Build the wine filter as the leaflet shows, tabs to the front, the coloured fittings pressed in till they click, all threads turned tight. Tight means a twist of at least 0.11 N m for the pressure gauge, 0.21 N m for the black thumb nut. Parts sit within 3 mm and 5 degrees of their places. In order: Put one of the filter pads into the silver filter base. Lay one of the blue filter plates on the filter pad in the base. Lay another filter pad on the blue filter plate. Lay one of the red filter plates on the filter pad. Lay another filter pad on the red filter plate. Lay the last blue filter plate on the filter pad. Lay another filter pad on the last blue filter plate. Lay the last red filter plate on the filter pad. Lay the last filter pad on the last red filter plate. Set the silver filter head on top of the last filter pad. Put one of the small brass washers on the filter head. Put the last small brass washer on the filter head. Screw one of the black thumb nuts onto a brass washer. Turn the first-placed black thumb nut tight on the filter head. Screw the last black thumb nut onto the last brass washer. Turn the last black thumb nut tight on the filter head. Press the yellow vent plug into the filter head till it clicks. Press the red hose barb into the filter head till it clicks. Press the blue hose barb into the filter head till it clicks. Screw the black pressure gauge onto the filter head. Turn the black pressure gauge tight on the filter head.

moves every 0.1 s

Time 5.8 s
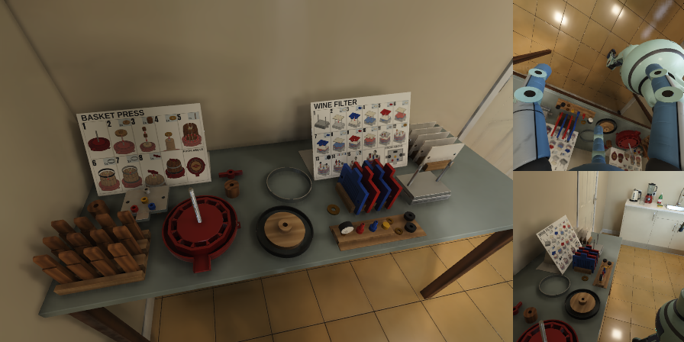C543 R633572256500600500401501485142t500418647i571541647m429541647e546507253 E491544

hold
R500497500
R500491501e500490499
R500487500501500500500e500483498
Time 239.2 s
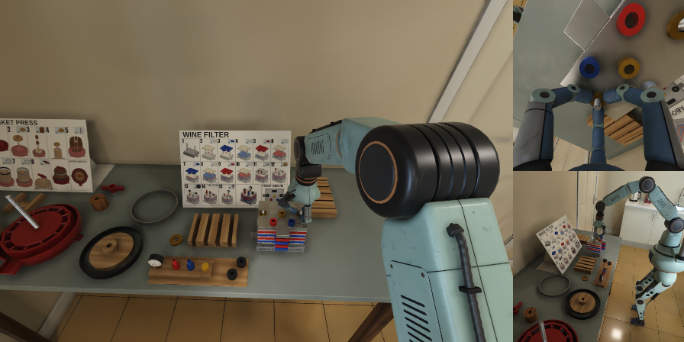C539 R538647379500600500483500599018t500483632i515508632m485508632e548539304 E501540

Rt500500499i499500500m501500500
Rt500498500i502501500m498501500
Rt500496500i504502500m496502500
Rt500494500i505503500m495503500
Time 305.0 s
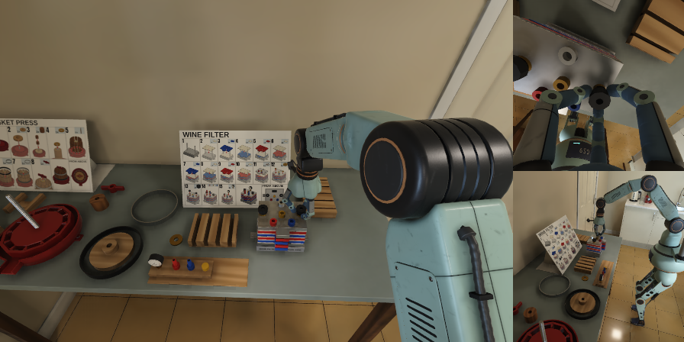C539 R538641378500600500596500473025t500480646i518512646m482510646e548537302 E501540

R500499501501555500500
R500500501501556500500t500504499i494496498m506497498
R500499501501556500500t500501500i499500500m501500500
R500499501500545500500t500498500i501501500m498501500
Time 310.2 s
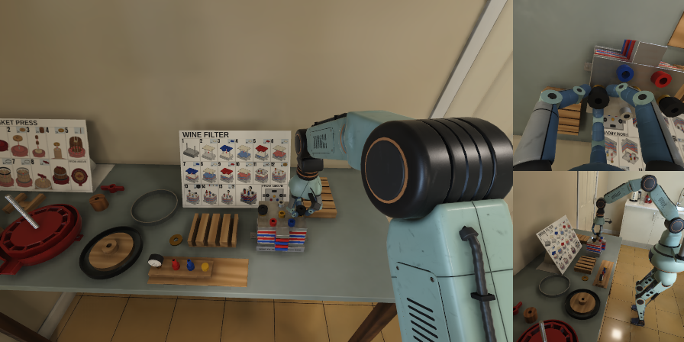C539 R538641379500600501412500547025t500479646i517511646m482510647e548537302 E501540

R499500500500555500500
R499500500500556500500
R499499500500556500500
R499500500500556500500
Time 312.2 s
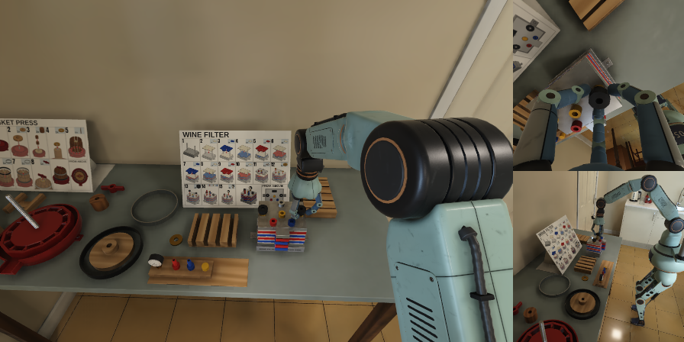C539 R538641379500600501536500407032t500477646i520513647m480512647e548537302 E501540

Rt500497500m497501500
Rt500498500i502501500
R500500500500489500500i502500500
R500500500500467500500t500499500
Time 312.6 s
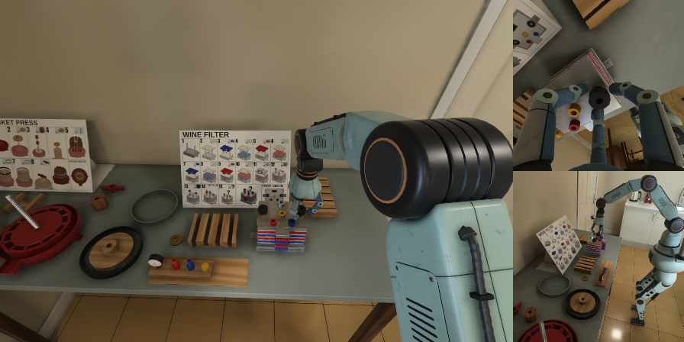C539 R538641379500600500547500412037t500474646i523514647m477513647e548537302 E501540

R500500500500451500500
R500500500500445500500
R500500500499445500500
R500500500499445500500
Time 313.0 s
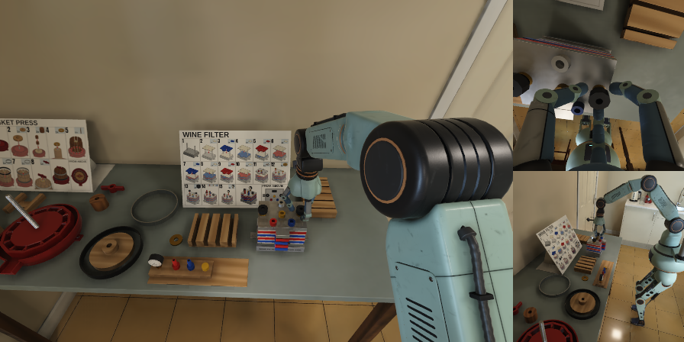C539 R538641379500600500596500474037t500473646i523514647m477513647e548537302 E501540

R500500500500444500500
R500500500500445500500
R500500500500445500500
R500500500499445500500
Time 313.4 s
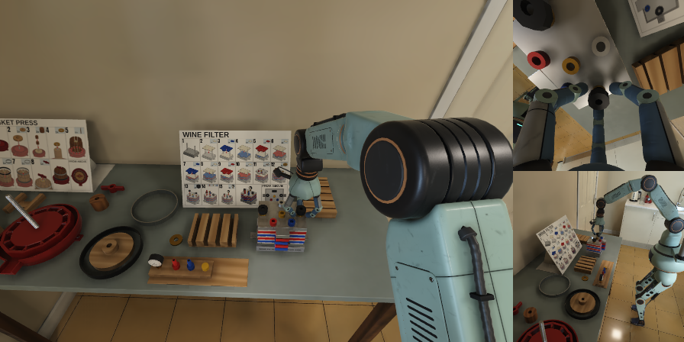C539 R538641378501600501584499554037t500473646i523514647m477513647e548537302 E501540

R500500500499445500500
R500500500499445501500
R500500500500445501500
R500500500500444500500
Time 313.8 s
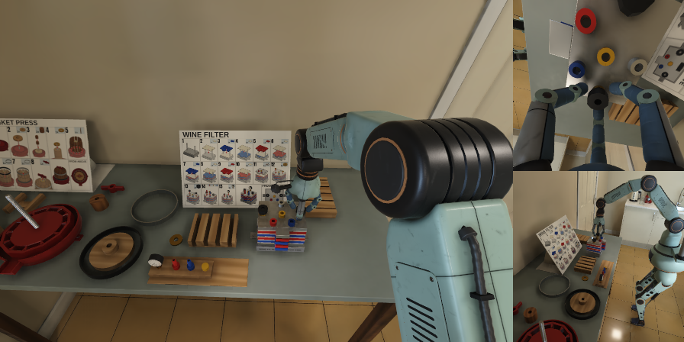C539 R538641378500600501517500599037t500473646i523514647m477513647e548537302 E501540

R500500500500445500500
R500500500500445500500
R500500500500444500500
R500500500500444500500
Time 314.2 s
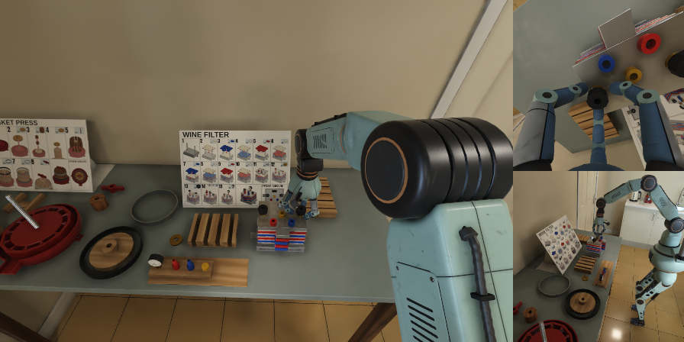C539 R538641378500600501438499578037t500473646i523514647m477513647e548537302 E501540

R500500500499445500500
R500500500499445499500
R500500500500445500500
R500500500500445500500
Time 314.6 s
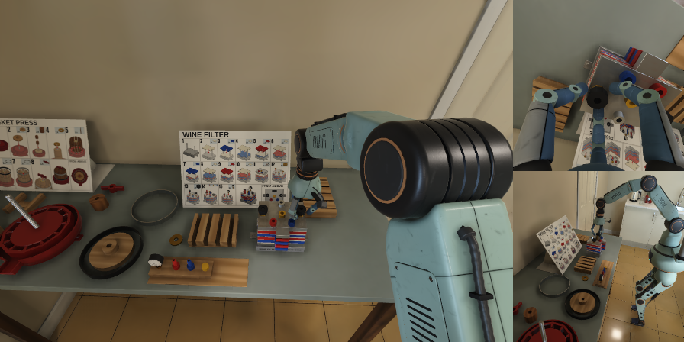C539 R538641378500600500400500507037t500473646i523514647m477513647e548537302 E501540

R500500500500444500500
R500500500500445500500
R500500500500445500500
R500500500500444500500
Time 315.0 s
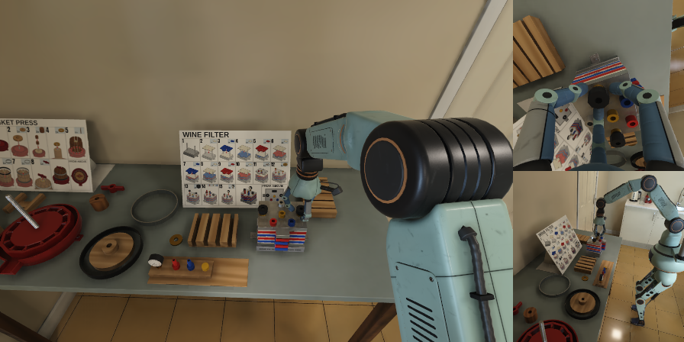C539 R538641379500600500428501431037t500473646i523514647m477513647e548537302 E501540

R500500500500445500500t500504500i495497500m505497500
R500500500500444500500
R500500500499455500500t500504500i495497500
R500500500500477500500t500504501i499499500m505497500
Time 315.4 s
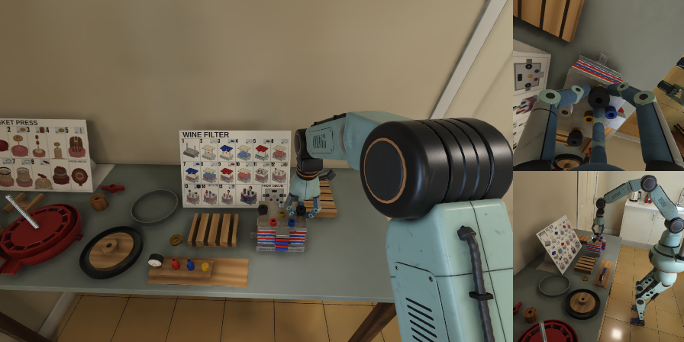C539 R538641378500600500490500400029t500477646i519513647m482511647e548537302 E501540

Rt500504500
Rt500501500i497496499m502499499
Rt500504497i492493496m506496496
R500501501500511500500t500506497i490492495m508495495
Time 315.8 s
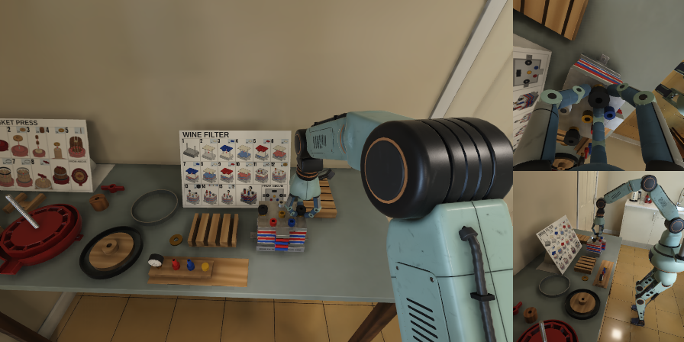C539 R538641378500600501490501401026t500479646i518512647m483510647e548537302 E501540

R500500501500532500500
R500500501500548500500m508494496
R500500501500556500500t500507497i489493495m509494496
R500500500500556500500t500508497i487493494m510493495
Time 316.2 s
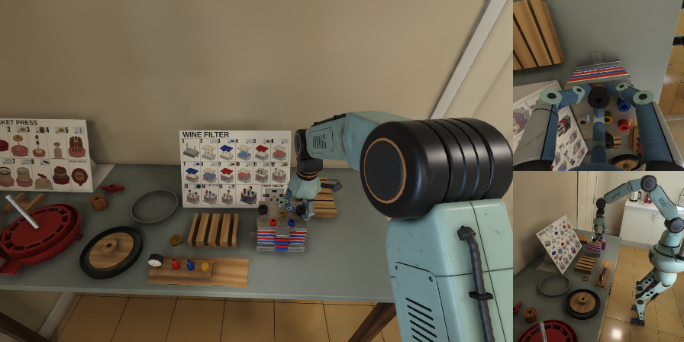C539 R538641379500600500428500431026t500479646i519511647m484510646e548537302 E501540

R500500500500555500500
R500500500500556500500m509493495
R500500500500556500500
R500500500500556500500
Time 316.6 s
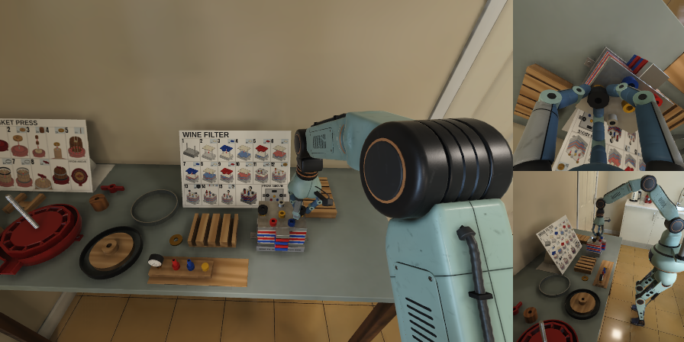C539 R538641379500600500400500507025t500478646i518511647m483510646e548537302 E501540

R500500500500556500500
R500500499500556500500
R500500499500556500500
R499500499500556500500t500509496i489494495
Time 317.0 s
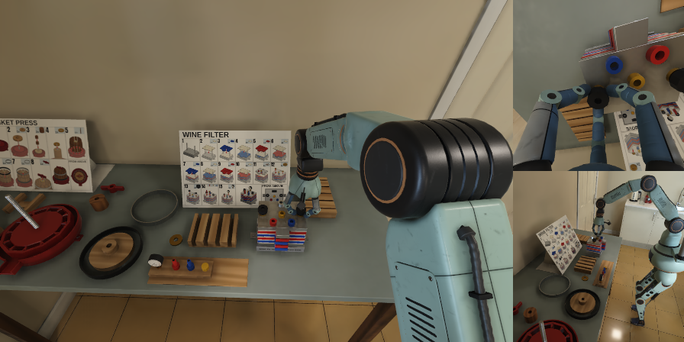C539 R538641379500600500439500579025t500479646i517512646m483509646e548537302 E501540

R499500499500556500500
R499500500501555500500
R499500500501556500500
R499499500500556500500
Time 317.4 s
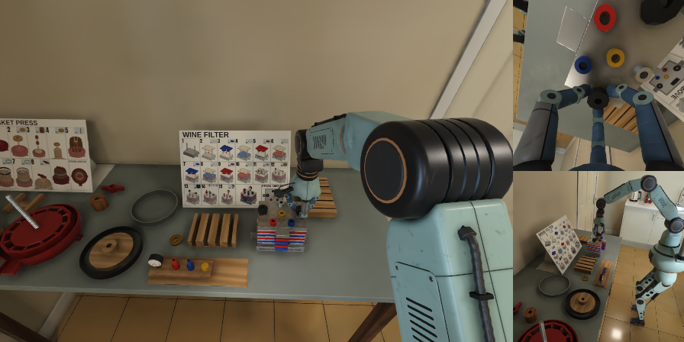C539 R538641379500600500518499598025t500479646i517512646m482510646e548537302 E501540

R499500500500556500500
R498500500500555500500
R498499500501555500500
R499500500501556500500t500508497i491492495m511493495
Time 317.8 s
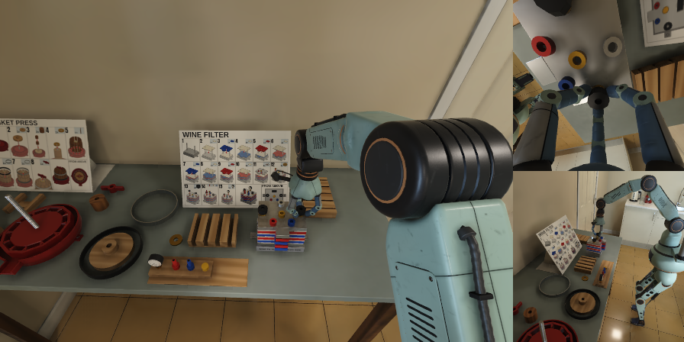C539 R538642378500600500585500553025t500479646i517512646m482510646e548537302 E501540

R499500500500556500500
R498499501500556500500
R498500501501556500500
R499500501501555500500
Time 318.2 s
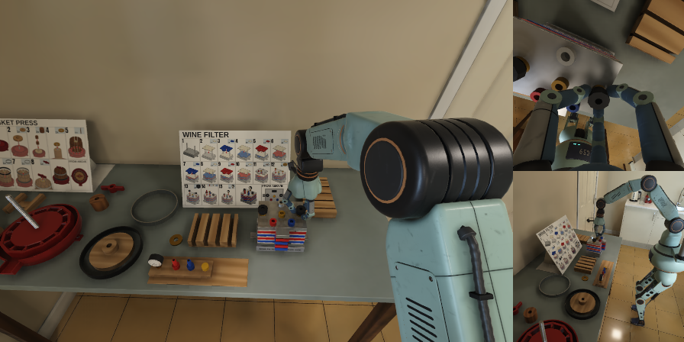C539 R538642378500600500596500472025t500479646i517512647m483510646e548537302 E501540

R499499501500555500500
R499500501500555500500t500504498i494496497m506496497
R499500501501555500500t500501500i499500500m500499500
R499499501501545500500t500498500i501501500m498501500
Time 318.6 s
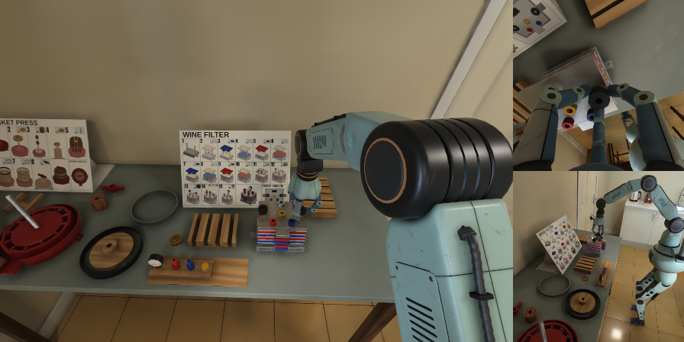C539 R538642378500600500546500411027t500479646i519513647m482511647e548537302 E501540

R500500501500523500500t500496500i503502500m496502500
R500500501t500496500m496501500
Ri502501500
Ri502501500m497501500
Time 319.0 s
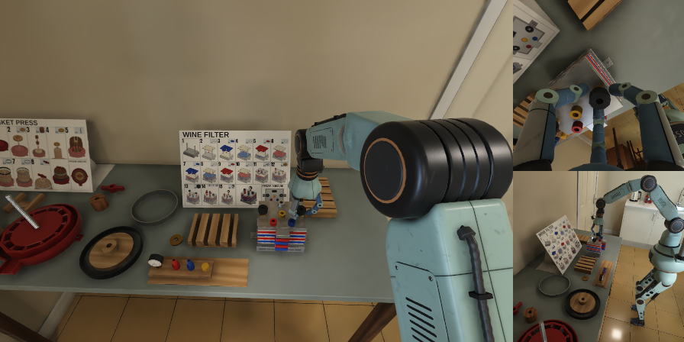C539 R538641379500600500535500406035t500475646i521514647m478513647e548537302 E501540

R500500500500490500500t500499500i502500500
R500500500500470500500i502499500
R500500500500454500500t500499500
R500500500500449500500
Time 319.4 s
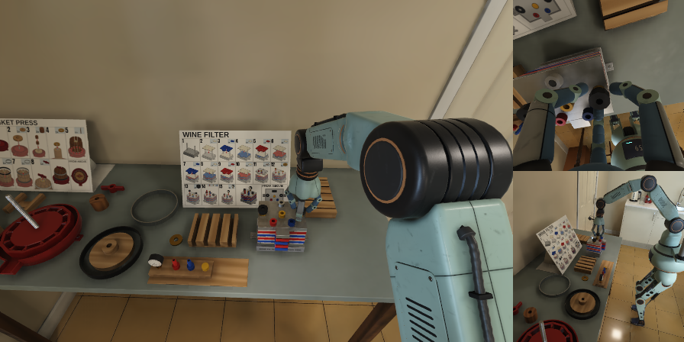C539 R538641379500600500575500434037t500474646i523514647m477514647e548537302 E501540

R500500500500448500500
R500500500500448500500
R500500500500448500500
R500500500500448500500
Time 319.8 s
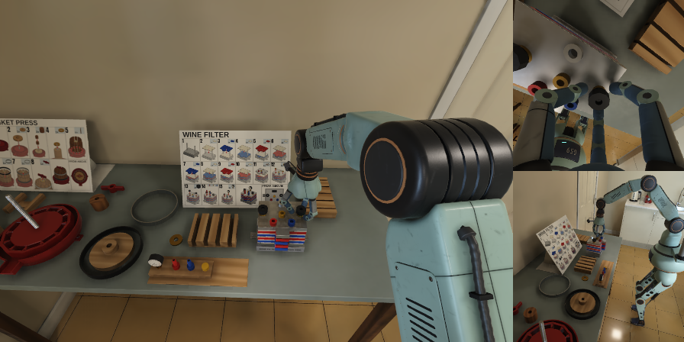C539 R538641379500600501600500507038t500473646i523514647m477514647e548537302 E501540

R500500500499449500500
R500500500499449500500
R500500500500448500500
R500500500500447500500
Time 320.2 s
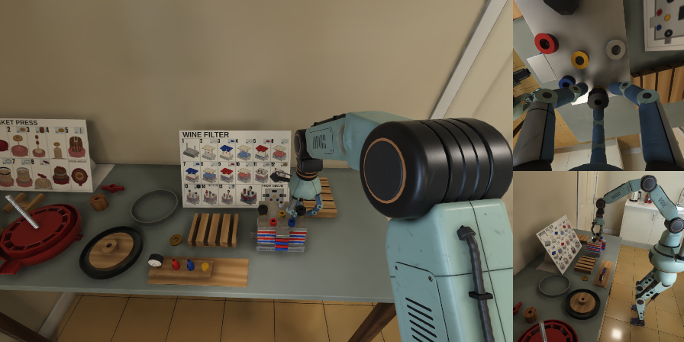C539 R538641379500600501567499575038t500473646i523514647m477514647e548537302 E501540

R500500499500448500500
R500500500499448500500
R500500500499448500500
R500500500500449500500
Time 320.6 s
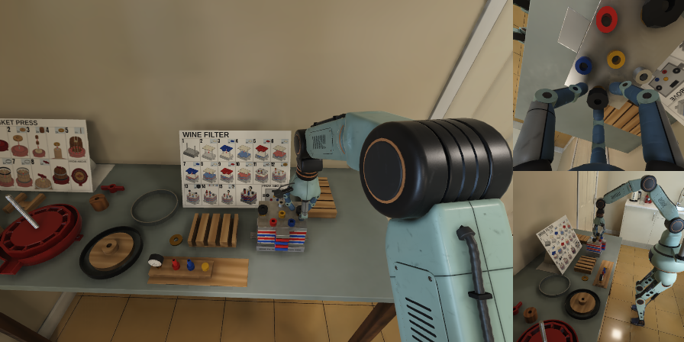C539 R538642378500600500494500600038t500473646i523514647m477514647e548537302 E501540

R500500500500448500500
R500500500499449500500
R500500500499448500500
R500500500500448500500
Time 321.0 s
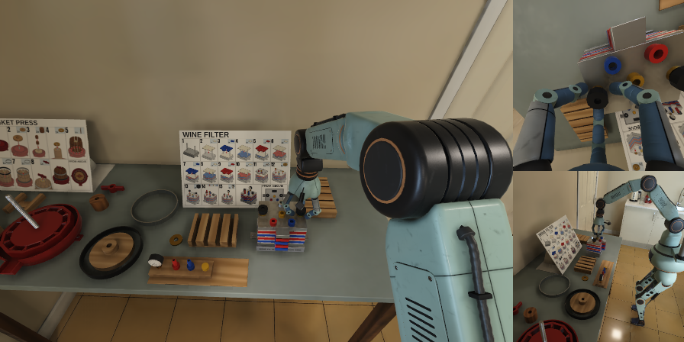C539 R538641378500600500426500567038t500473646i523514647m477514647e548537302 E501540

R500500500500448500500
R500500500500449500500
R500500500500449500500t500504500i495497500m505497500
R500500500499448500500
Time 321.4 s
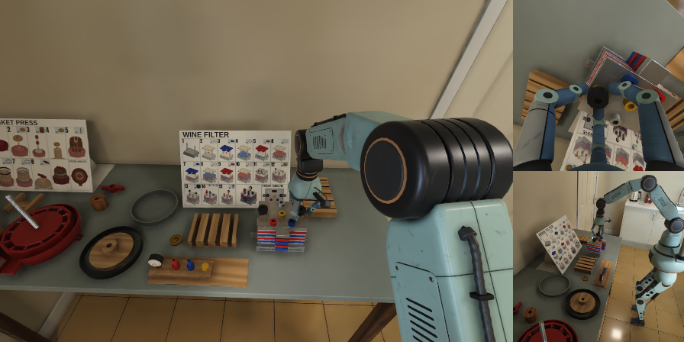C539 R538641379500600501400500495033t500475646i521512647m479512647e548537302 E501540

R500500500499458500500t500504501i495497500
R500500500500479500500t500504501i495497500m505497500
R500500500t500503500i499499500m505497500
R500500500500499500500t500504498i495496498m504498498
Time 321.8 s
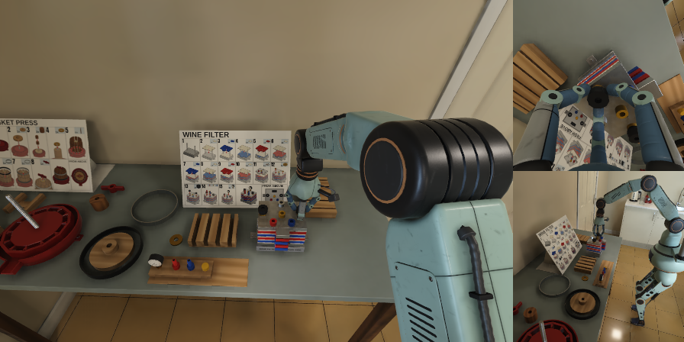C539 R538641379500600500406500467027t500478648i518512648m482510648e548537302 E501540

Rt500512494i486491492m513493492
Rt500517492i479487488m520489488
R500500500500510500500i480487488
R500500500500529500500m518489490
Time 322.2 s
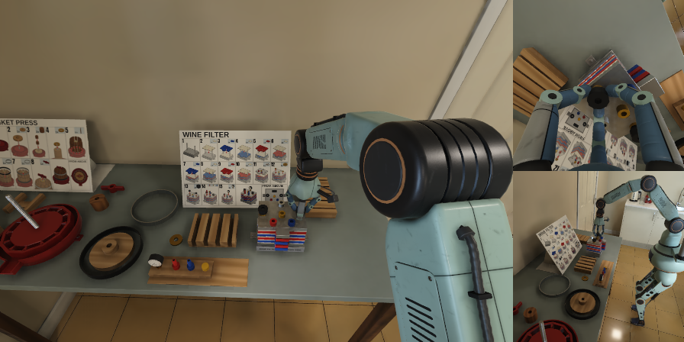C539 R538642379500600500402500478024t500479646i517511647m483510646e548537302 E501540

R500500500501544500500
R500500500501549500500
R500499500500549500500t500518492i479486487m520487488
R500499500500550500500t500520490i477485485m522486486
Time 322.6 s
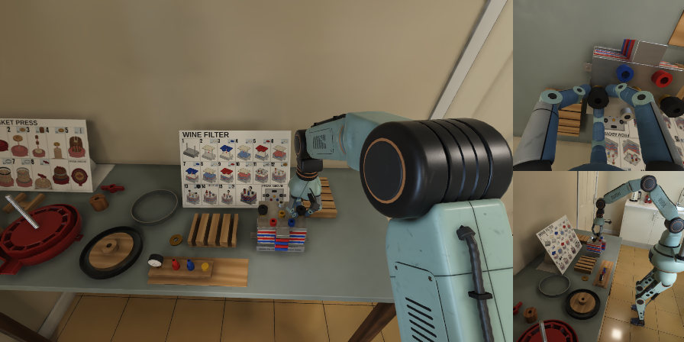C539 R538642379500600500413500549024t500479646i517511646m483510646e548537302 E501540

R500500500500550500500t500522489i474483483m525485484
R499500499500550500500
R499499499500549500500
R499499499501549500500i475483483
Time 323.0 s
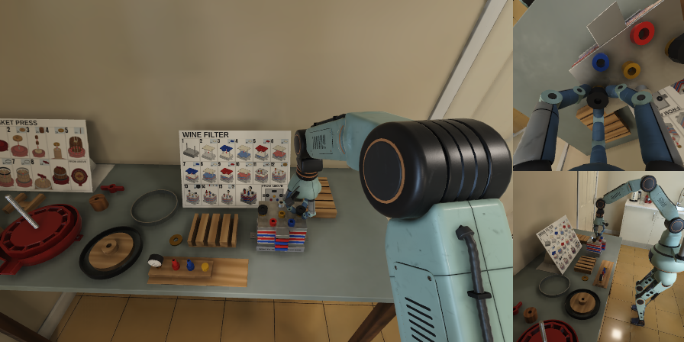C539 R538642378500600500469500595024t500479646i516511646m483510646e548537302 E501540

R499499499501550500500
R499499499500550500500
R499500500500549500500
R499499500501549500500
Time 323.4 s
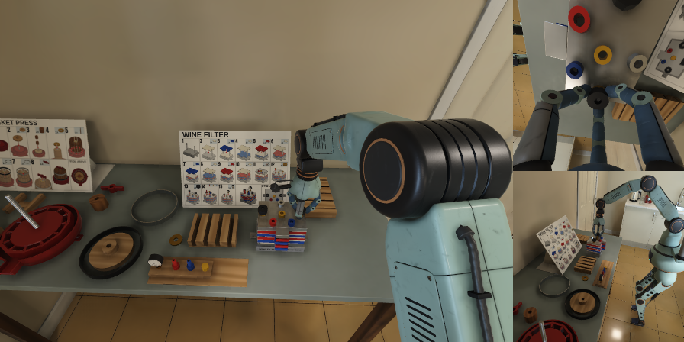C539 R538642379500600500542500591024t500479646i516511646m483510646e548537302 E501540

R498499500501550500500
R498500500500549500500
R498499500500545500500i475483483m524483483
R498499500501535500500
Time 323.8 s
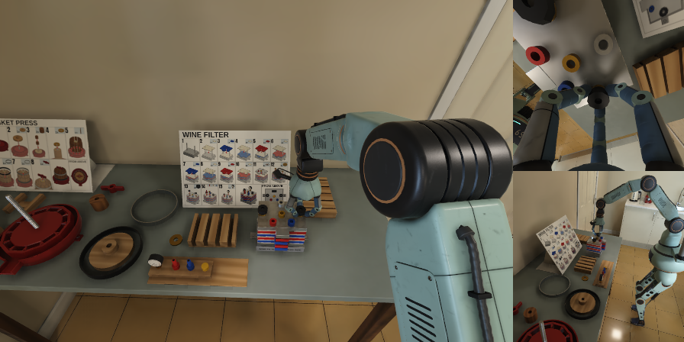C539 R538642378500600500590500544024t500480646i517510647m484512646e548537302 E501540

R498500501501528500500
R498499501500526500500
R498499502500522500500i472486482m521480484
R498500502501516500500
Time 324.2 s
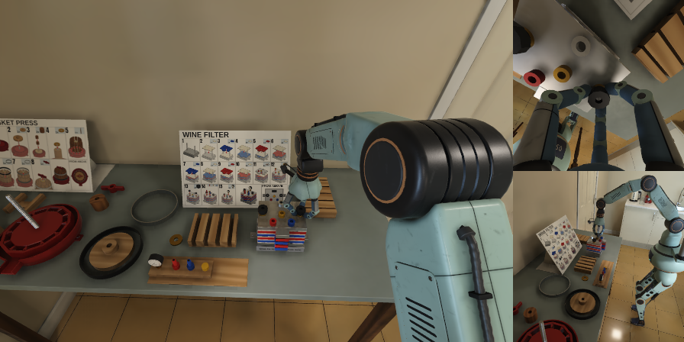C539 R538642378500600500599500511024t500480646i519508647m486513646e548537303 E501540

R498499502501511500500i470488482m520479484
R498499503500509500500
R498499503500509500500i469489482m519478484
R498499503501509500500
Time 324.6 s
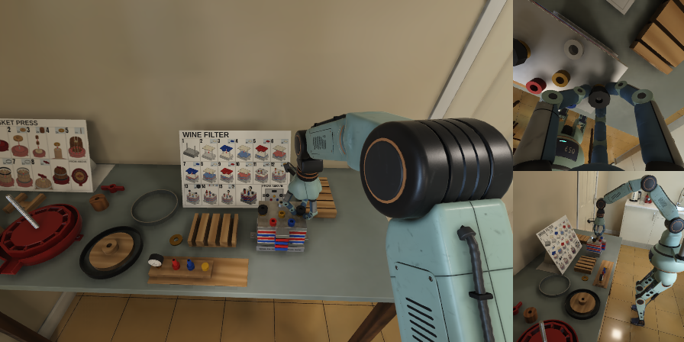C539 R538642378500600500600500498024t500480646i520508647m486512646e548537303 E501540

R498499503501509500500
R499499503500509500500i469490482m518477484
R499499503500509500500
R500500501500498500500
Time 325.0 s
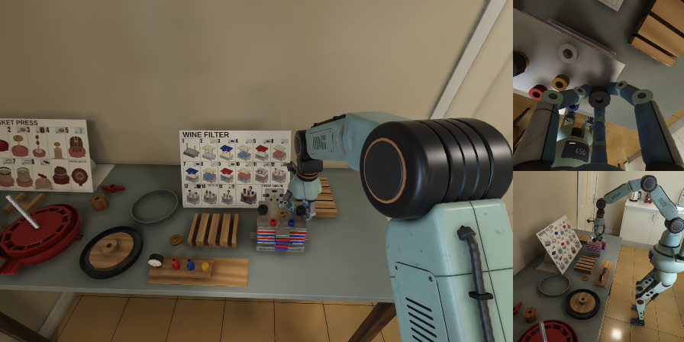C539 R538642378501600500599499487024t500480646i520509647m485511646e548537302 E501540

Rt501520489i468491481
R499500501500498500500
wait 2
Rt501512494i480492490m513489492
Rt500502499i496499499m502498499
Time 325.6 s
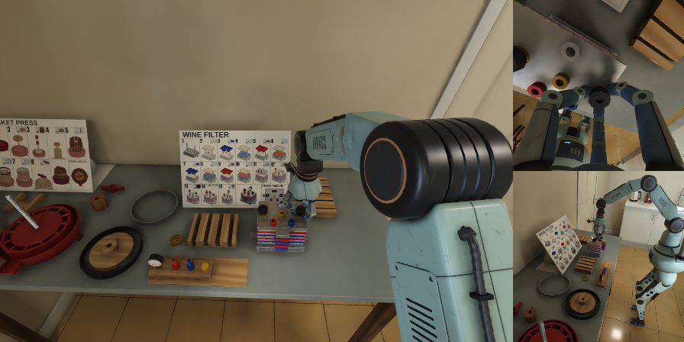C539 R538642378501600500600499493024t500480646i520509647m485510646e548537302 E501540

Rt500498500i501501500m499501500
Rt500496500i502502500m497501500
Rt500494500i504504500m494502500
R500501500t500494500i504504499m493502500
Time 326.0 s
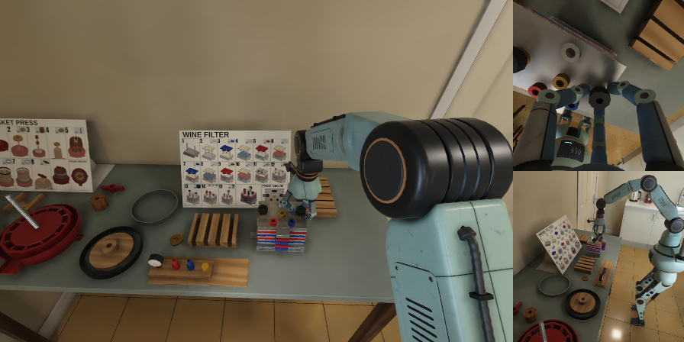C539 R538642378501600500600499492032t500476646i522511647m481512646e548537302 E501540

Ri502503499
Rt500499500
hold
hold
R500496500
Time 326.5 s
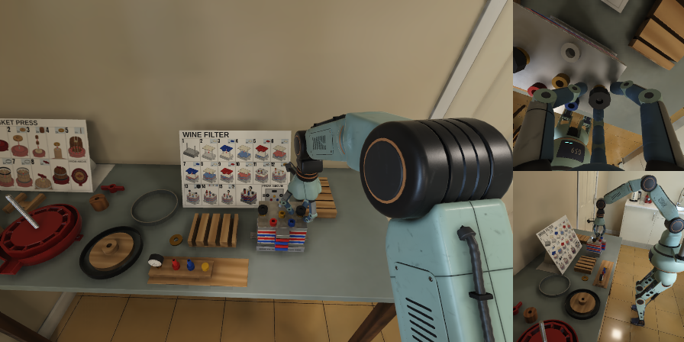C539 R538642378501600500600499492040t500473646i524514646m476514646e548537302 E501540

R500491500t500504500i497498500m504498500
R499486499
R496484497500499500500i497498500
R488485494500496499500t500502499i496498499m504498499
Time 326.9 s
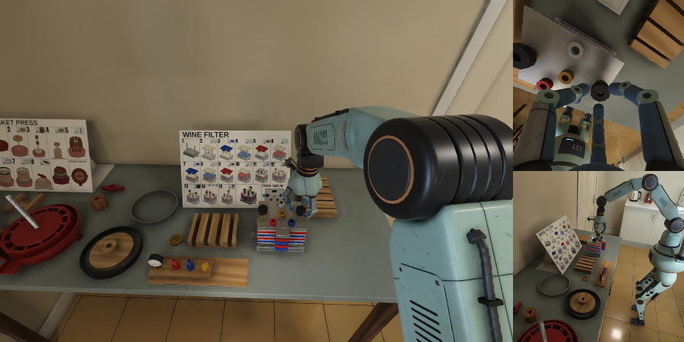C539 R537637377500600500600500493033t500476646i522513646m479512646e548535300 E501540

R478487489500494499500t500509497i488493495m512493495
R467489482500492499500t500503499i496498498m504497498
R457489477500489499500t500508497i490494495m510494495
R449493474500487499500t500495502i506503503m494504503
